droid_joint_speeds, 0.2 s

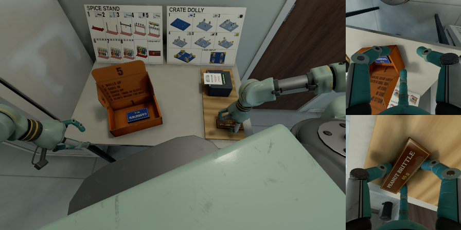R joints 68 79 -114 122 75 -65 98, 279 -406 26, 0 0 -100, 90 -43 0, 64, tips 0 -34 146, 39 24 146, -34 21 146. L joints 63 61 -80 122 102 -79 1, 400 218 141, 6 -33 -94, -17 93 -34, 60, tips 0 38 147, 33 -19 147, -33 -19 147. Torso joints 496. Base. Head -23 60. Camera 86 -26 674, 45 -19 -87, -38 -92 0

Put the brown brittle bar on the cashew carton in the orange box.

[-0.01, 0.01, -0.01, 0.02, -0.03, 0.00, 0.02, 0.66, 0.000, 0.008, -0.003, 0.006, -0.007, -0.001, 0.004, -0.019, -0.003, 0.00, 0.00, 0.00, 0.00, 0.00, 0.00, 0.00, 0.57, 0.000, 0.000, 0.000, 0.000, 0.000, 0.000, 0.000, 0.000, 0.000, 0.000, 0.000, 0.000, 0.00, 0.00, 0.00]
